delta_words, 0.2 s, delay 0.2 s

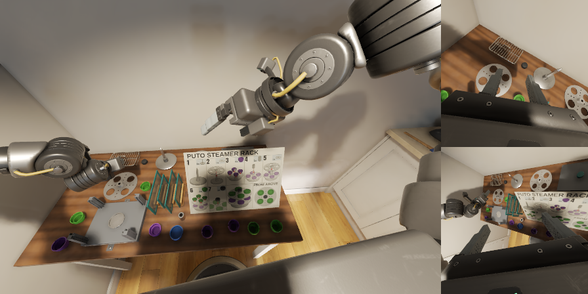R 16 235 273, -56 77 29, 80 42 42, 110. L -449 501 370, -32 66 68, 90 0 43, 50. Base. Camera 1536, 0 73 68, 100 0 0

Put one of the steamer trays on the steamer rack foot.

R right 0 L left 45 down 87 away 3 tipnear 4 ccw 7 tipright 2
